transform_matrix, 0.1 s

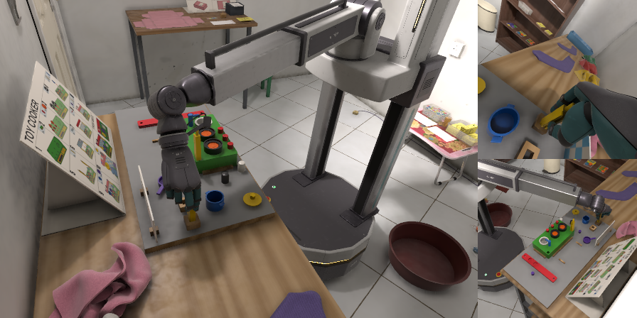R 836 228 929, 1 0 -100, 26 96 0, 13, tips 15 33 121, 24 63 123, 6 59 122, -8 29 69, -16 30 59. Base. Camera 1079 712 1473, -49 -62 -61, -81 59 4
matrix: -0.965 0.262 0.011 0.836 0.262 0.965 -0.001 0.228 -0.010 0.002 -1.000 0.929; gripper: 0.013; thumb: 0.015 0.033 0.121; index: 0.024 0.063 0.123; middle: 0.006 0.059 0.122; ring: -0.008 0.029 0.069; little: -0.016 0.030 0.059
base: 0.000 0.000 0.000

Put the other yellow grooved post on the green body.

matrix: -0.965 0.261 0.010 0.836 0.261 0.965 -0.001 0.228 -0.010 0.001 -1.000 0.929; gripper: 0.000; thumb: 0.016 0.045 0.117; index: 0.022 0.053 0.120; middle: 0.006 0.057 0.121; ring: -0.008 0.029 0.065; little: -0.016 0.030 0.058
